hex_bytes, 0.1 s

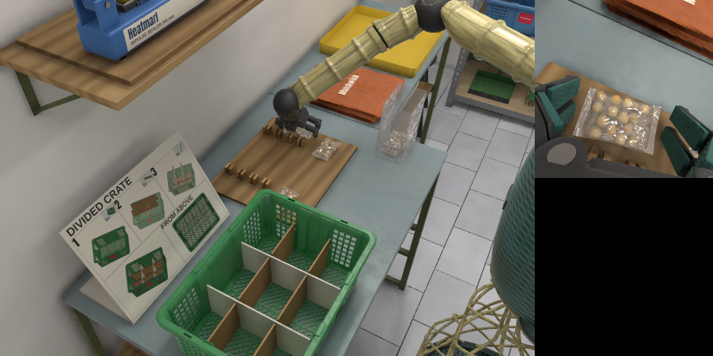R 93 1099 1373, 22 82 53, 92 1 -39, 112. Camera 1134, -1 70 71, 100 2 0

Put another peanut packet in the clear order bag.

7FB8017FE7F7801803357
